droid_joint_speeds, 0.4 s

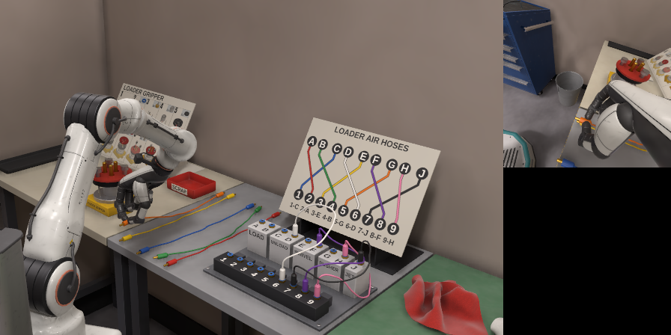R joints 9 29 92 16 80 -100, 599 57 57, -34 8 -94, 52 84 -11, 0, tips 24 52 155, 26 79 157, 9 63 88, -14 60 79, -31 59 72. Torso joints 467. Base. Camera -938 -658 890, 91 21 -36, 23 -97 2

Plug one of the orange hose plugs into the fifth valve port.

[-0.15, -0.57, 0.43, -0.81, -0.12, 0.85, 1.00, 0.004, 0.022, -0.015, 0.006, -0.020, -0.015, 0.000, 0.000, 0.000, 0.000, 0.000, 0.000, 0.000, 0.000, 0.000, 0.000, 0.000, 0.000, 0.000]
